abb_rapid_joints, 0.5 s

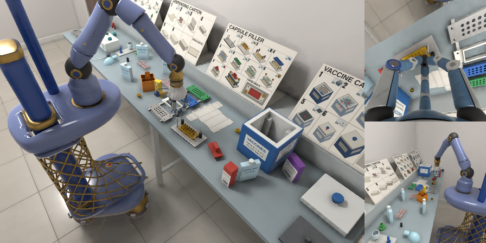R joints 32 30 -16 110 8 40 -88, 362 -321 127, -2 -5 -100, 81 58 -5, 10, tips 0 -15 145, 11 5 145, -10 5 144. Torso joints 562. Base. Camera -155 -1031 906, 44 57 -69, 79 -61 0
MoveAbsJ [32.1,30.1,-16.1,109.8,8.1,40.2,-87.7], vmax, fine, tool0;
g_MoveTo 9.6;
Set_thumb [0.0,-14.9,144.9];
Set_index [10.6,5.1,144.5];
Set_middle [-10.5,5.2,144.3];
Set_torso [562.1];
Set_base [0.0,0.0,0.0];

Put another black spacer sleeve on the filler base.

MoveAbsJ [31.6,32.0,-15.9,109.6,8.3,39.9,-86.5], vmax, fine, tool0;
g_MoveTo 0.0;
Set_thumb [0.0,-2.6,138.0];
Set_index [-0.5,-4.4,137.2];
Set_middle [0.7,-3.5,137.2];
Set_base [0.0,0.1,0.0];
